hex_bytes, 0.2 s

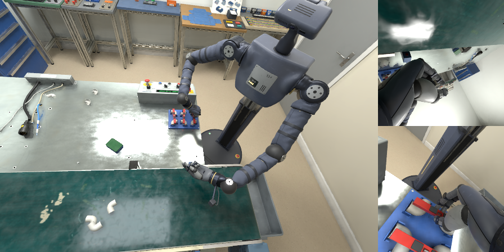R 160 953 743, 2 100 0, 100 -2 7, 10, tips 14 33 124, 24 58 125, 5 58 125, -10 43 55, -22 42 51. L 77 745 270, -82 -35 46, 27 -93 -24, 0, tips 15 -36 125, 16 -58 126, 7 -44 74, -10 -40 66, -21 -40 59. Base. Camera 1011, 11 83 55, 99 -13 0

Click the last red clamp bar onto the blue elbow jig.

7FD80982A800800800FFF80B80F7F38008008008017F27FD800800800800800800800800800800800800FFF800800800800800800800800800800800800800800800800800800
